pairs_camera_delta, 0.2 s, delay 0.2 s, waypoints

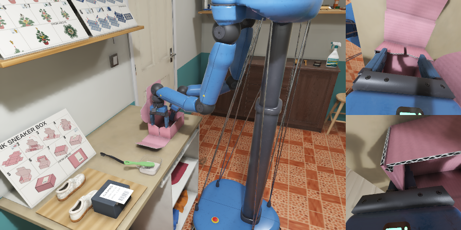R -5 19 1662, -31 76 57, -43 43 -80, 13. L -79 56 1462, 4 89 45, -92 -15 37, 83. Base. Camera 807, -3 -89 -46

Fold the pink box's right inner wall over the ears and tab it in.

R: position x=+1 y=+14 z=+9 rotation rx=-0.1 ry=+0.2 rz=+0.2 grip=-3 | L: position x=+0 y=+5 z=+2 rotation rx=-0.3 ry=+0.5 rz=-1.0 grip=+1 | base forward=+0 left=-1 turn_left=+0.0
